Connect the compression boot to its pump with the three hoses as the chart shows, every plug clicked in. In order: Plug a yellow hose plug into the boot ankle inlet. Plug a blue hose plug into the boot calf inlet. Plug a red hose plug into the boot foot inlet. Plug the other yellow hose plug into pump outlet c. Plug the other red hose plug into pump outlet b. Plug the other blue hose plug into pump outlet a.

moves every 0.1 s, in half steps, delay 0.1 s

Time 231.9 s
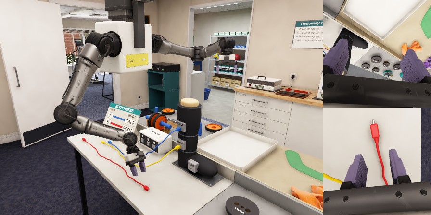C517 R471662482530589467426500432042e385583487 L601548588504600491595493468094e566523663

R523526475e532510491
R533538465
R531544465
R523546475
R512542488
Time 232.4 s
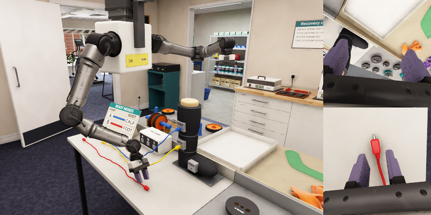C517 R477670475530589467426500432032e393585486 L601548587504600491595493468094e566523663

R508530494
R502518498
hold
hold
hold
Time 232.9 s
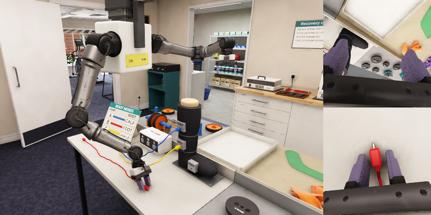C517 R478677473530589467426500432032e398588488 L601548588504600491595493468094e566523663

R500500498500500500468
hold
hold
hold
hold
hold
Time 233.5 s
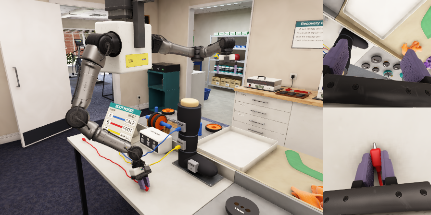C517 R478677473530589467426500432016e398588487 L601548588504600491595493468094e566523663

hold
hold
R502478502500496500500
R504458502500490500500
R510452500500478500500
R520458501500466500500
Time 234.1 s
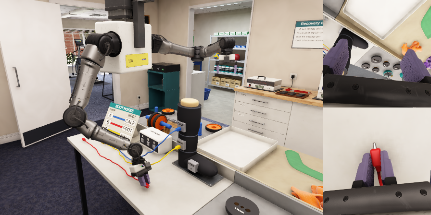C517 R479671473532589469430500429016e396586485 L601548588504600491595493468094e566523663

R534468501500460500500
R544480503500460500500
R550490504500460500500e541484455
R550496504500460500500
R550496502500460500500
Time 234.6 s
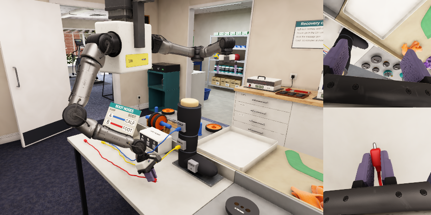C517 R489665474541589481459499409016e400581474 L601549588504600492595493468094e566523663

R548498504502462500500
R548498506502462500500
R548500508500460500500
R548500512500460500500
R549500516500460502500
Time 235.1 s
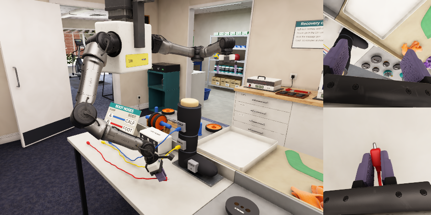C517 R502665476545589497494500400016e414578465 L601548587504600491595493468094e566523663

R547500518500460502500
R545502521500460500500
R543504525502460500500
R543502525502460500500
R543502527500460500500
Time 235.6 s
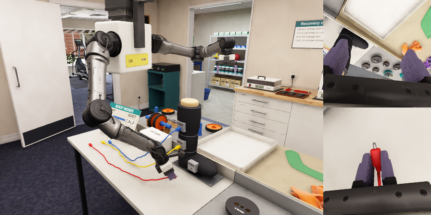C517 R514666481543589514530500404016e430573461 L601549587504600492595493468094e566523663

R541504527500462500500
R539504529500462500500
R537502529500462500500
R529504525500468500500
R521504519500476500500
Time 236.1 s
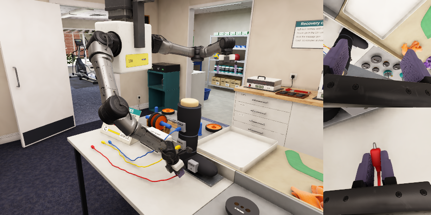C517 R524667489536589527560500420016e448570462 L601548587504600491595493468094e566523663

R510502510500486500500
hold
R500500500
hold
hold
hold
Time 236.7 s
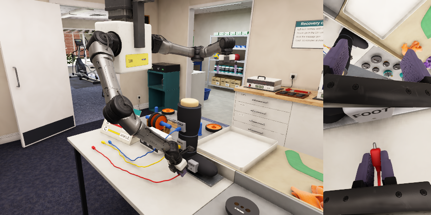C517 R526667490533589530567500425016e452570464 L601548588504600491595493468094e566523663

R502500500
R512498504
R524496509498498502500
R531496515
R527498517
R521498515e520498511
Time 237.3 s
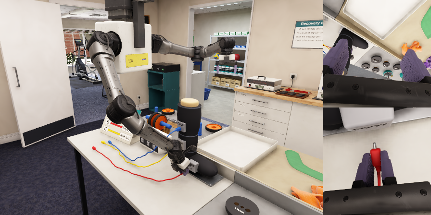C517 R530667492532590530567500426016e456570466 L602548588504600491595493468094e566523663

R516498511e518498509
R516498511e514498510
R514500514e512502512
R516498513500500498500e512502510
R519498517
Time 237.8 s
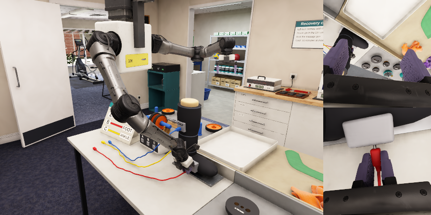C517 R534666495532590529567500426016e460570469 L601549587504600491595493468094e566523663

R523498519
R523498519
R521498519
hold
hold
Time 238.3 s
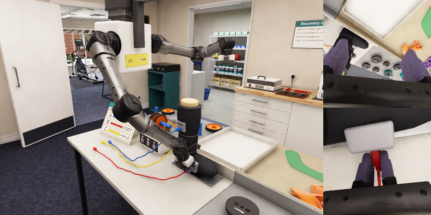C517 R535666496531590529567500426016e461570470 L601549587504600491595494468094e566523663

R506498506500500498500
R498500500498500500500
R496500498
hold
hold
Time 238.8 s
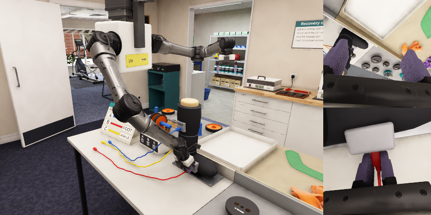C517 R535666496532591528567499426016e461570469 L602548588504600491595493469094e566523663

R498500498500500502511
hold
hold
hold
hold
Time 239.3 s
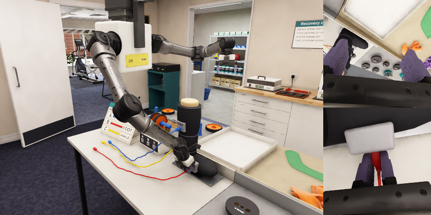C517 R535666496531591528567500426020e461570470 L602548588504600491595493468094e566523663

R500500500
R500496500500498500505
R492476494
R479456483
R455452463500494500500
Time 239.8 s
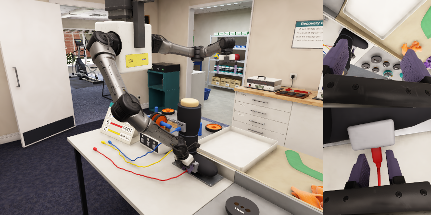C517 R534663495531591528567500426032e460569467 L602548588504600491595493468094e566523663

R430460450502486500510
R414472441502478500500e432462436
R410480439502472500500e434462444
R408484441500470500500
R402488449500470500500
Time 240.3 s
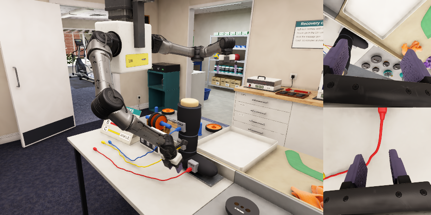C517 R514655481526591533579500439042e445560451 L602548587504600491595493468094e566523663

R397488469502470500500
R394488494502470500500
R397492525502470502500
R404496551502470502500e456482487
R414498571502470500500e470490493
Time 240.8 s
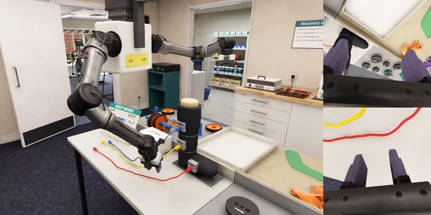C517 R488652479516590540592501462042e426553443 L601549587504600491595493468094e566523663

R421498579500470500500
R423500585500470500500
R425500585502472500500
R425500583502472502500
R425500583500470502500
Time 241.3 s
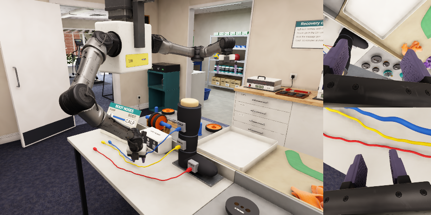C517 R467651500505590543599500488042e419553443 L601548588504600491595493468094e566523663

R425500585500470500500
R425502585502470500500
R427502586502470500500
R431504586502470500500
R431506588500470500500
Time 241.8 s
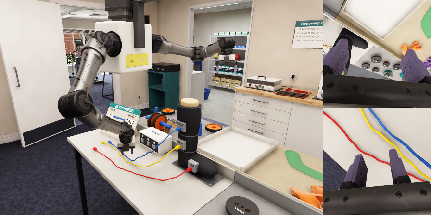C517 R447652522493590543599500515042e415559448 L601548587504600491595493468094e566523663

R431508586500470502500
R433510590502472502500
R437512588502472500500e512550548
R437512590500470500500
R439512590500470500500
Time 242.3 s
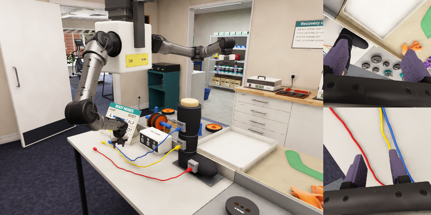C517 R429654545481589541591501541042e415571458 L601549588504600491595493468094e566523663

R439514592500470500500
R441516592500470500500
R441516592502470500500
R441514592502472500500
R441514590500472502500
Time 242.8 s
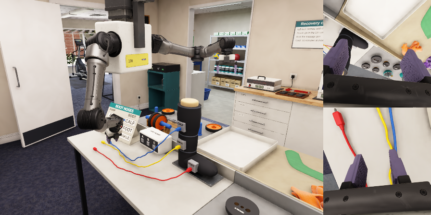C517 R414658569471589535577500564042e418585476 L602548588504600492595493468094e566523663

R443514588500472500500
R454512572500476500500
R466508551500482500500
R483504527
hold
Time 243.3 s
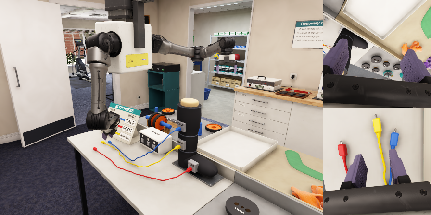C517 R402662588465589528562500578042e419594496 L601548588504600491595493468094e566523663

hold
hold
R492510510500500500489
R481522519
R467534531
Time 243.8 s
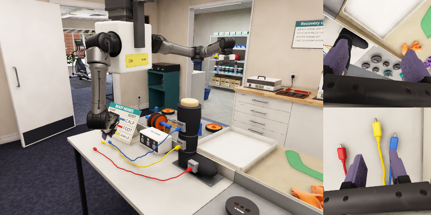C517 R400663589465589528562500578041e419595499 L601548587504600491595493468094e566523663

R461542533500502500500
R467548531
R479548521
R490538510
R494524504
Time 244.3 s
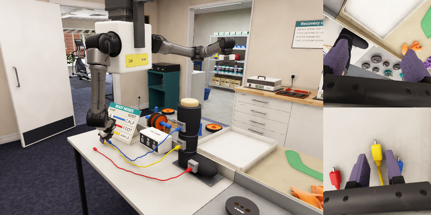C517 R393674596465589528563500578031e414597510 L601548588504600491595493468094e566523663

R498512502
hold
hold
R500500498500500500469
hold
